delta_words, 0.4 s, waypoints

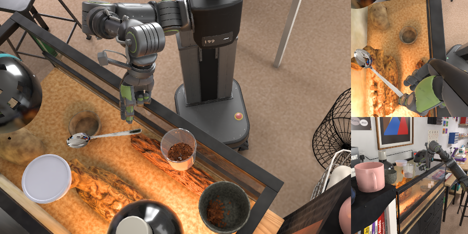R -191 812 352, -10 53 -84, -33 78 53, 21, tips 16 31 113, 25 66 113, 7 69 114, -13 47 59, -26 44 55. Camera 2149, -8 92 39, 100 9 0

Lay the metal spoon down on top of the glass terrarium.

R right 23 up 40 away 14 tipnear 9 tipleft 1 open 11t500496500i500507500m500504500r500500503l500500502
